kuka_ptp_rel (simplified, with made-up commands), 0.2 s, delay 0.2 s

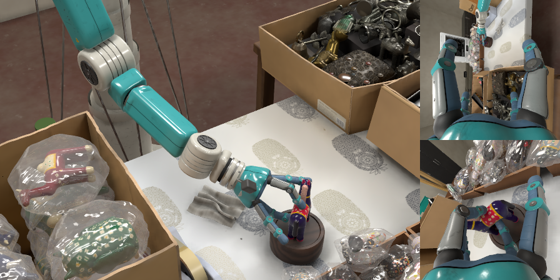R joints 18 5 37 62 60 -25 108, 581 -488 106, 93 -12 -35, -34 3 -94, 25, tips 0 -16 122, 80 0 120, 0 23 124, -81 0 120. L joints 17 34 -14 119 84 -69 23, 399 115 338, 16 -88 -44, -91 4 -41, 126, tips 0 73 123, 73 0 123, 0 -73 123, -73 0 123. Torso joints 456. Camera 656 -1332 1054, -21 71 -67, 97 26 -2

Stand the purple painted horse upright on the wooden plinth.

R: PTP_REL {A1 -1.03, A2 -0.84, A3 0.29, A4 2.41, A5 -1.78, A6 -0.95, A7 1.67}
R: GRIP(44.5)
R: SET_thumb({thumb_x 0.0, thumb_y -4.9, thumb_z 0.9})
R: SET_index({index_x 8.6, index_y 0.0, index_z -6.3})
R: SET_middle({middle_x 0.0, middle_y 3.1, middle_z 0.1})
R: SET_ring({ring_x -8.7, ring_y 0.0, ring_z -6.0})
